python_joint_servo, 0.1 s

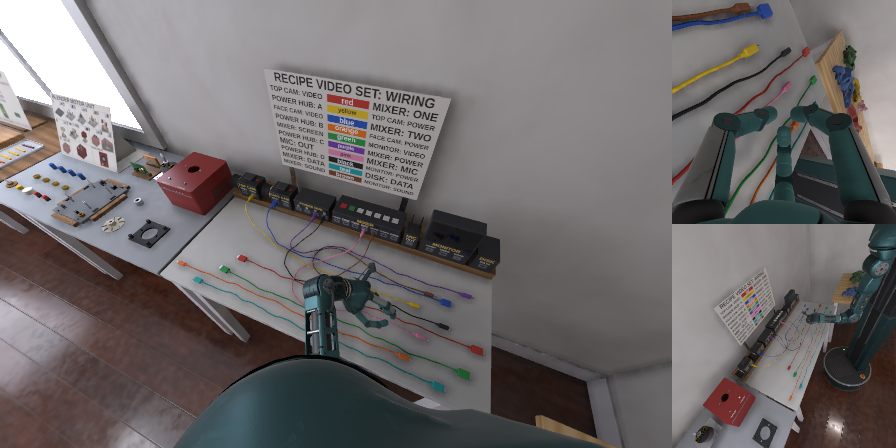R joints 13 2 100 -44 -82 157, 314 -246 64, -55 -66 -51, -83 35 43, 20, tips 0 -18 153, 16 9 152, -16 9 153. Torso joints 753. Base. Head -18 50. Camera 105 -23 794, 61 -20 -76, -30 -95 0
arm.servo_j([0.224, 0.027, 1.741, -0.770, -1.430, 2.742])
arm.gripper.move(0.020)
arm.move_thumb(0.000, -0.018, 0.153)
arm.move_index(0.016, 0.009, 0.152)
arm.move_middle(-0.016, 0.009, 0.153)
torso.move(0.753)
base.move(0.000, 0.000, 0.000)
head.move(-0.308, 0.869)

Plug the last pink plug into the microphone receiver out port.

arm.servo_j([0.256, 0.014, 1.694, -0.761, -1.362, 2.762])
arm.gripper.move(0.019)
arm.move_index(0.015, 0.009, 0.152)
arm.move_middle(-0.015, 0.009, 0.153)
